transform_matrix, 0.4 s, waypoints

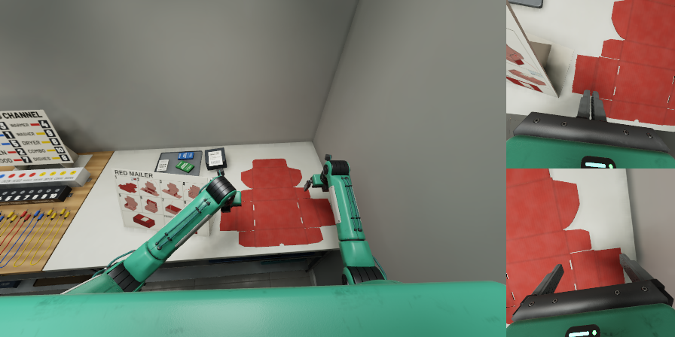R 621 -327 125, 26 1 -97, 3 -100 0, 110. L 508 87 182, 29 1 -96, 2 -100 0, 5. Base. Head -2 49. Camera 132 -3 852, 65 -2 -76, -3 -100 0
right matrix: 0.966 0.034 0.256 0.621 0.032 -0.999 0.010 -0.327 0.256 -0.001 -0.967 0.125; gripper: 0.110
left matrix: 0.956 0.017 0.292 0.508 0.015 -1.000 0.008 0.087 0.292 -0.003 -0.956 0.182; gripper: 0.005
base: 0.000 0.000 0.000
head: -0.027 0.860

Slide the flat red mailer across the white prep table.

right matrix: 0.966 0.034 0.256 0.621 0.033 -0.999 0.009 -0.327 0.256 0.000 -0.967 0.125
left matrix: 0.943 0.018 0.331 0.588 0.018 -1.000 0.002 0.060 0.331 0.004 -0.944 0.135; gripper: 0.000
head: -0.025 0.860
